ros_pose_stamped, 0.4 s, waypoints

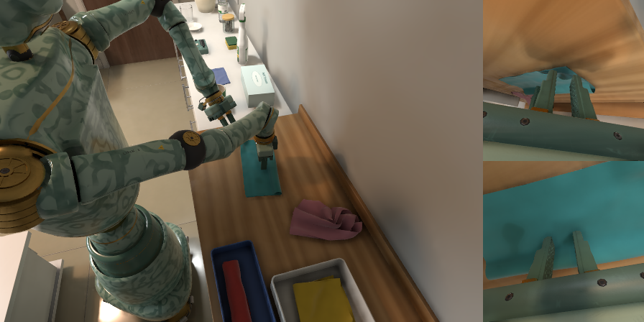R 561 45 20, 3 -2 -100, 11 99 -1, 27. L 483 203 44, 38 -54 -75, 81 59 -1, 20. Base. Camera 371 -551 767, 12 63 -77, 98 -20 -1
right_pose: {position: {x: 0.5605, y: 0.0445, z: 0.0196}, orientation: {x: 0.054, y: 0.998, z: -0.007, w: 0.015}}
right_gripper: {position: 0.0268}
left_pose: {position: {x: 0.4835, y: 0.2026, z: 0.0444}, orientation: {x: 0.423, y: 0.835, z: -0.164, w: 0.312}}
left_gripper: {position: 0.0201}
base: {forward: 0.0000, left: 0.0000, turn_left: 0.000}

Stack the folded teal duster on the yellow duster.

right_pose: {position: {x: 0.5593, y: 0.0447, z: 0.0191}, orientation: {x: 0.052, y: 0.997, z: -0.005, w: 0.050}}
right_gripper: {position: 0.0477}
left_pose: {position: {x: 0.4838, y: 0.2018, z: 0.0446}, orientation: {x: 0.423, y: 0.835, z: -0.163, w: 0.311}}
base: {forward: 0.0003, left: -0.0002, turn_left: 0.000}
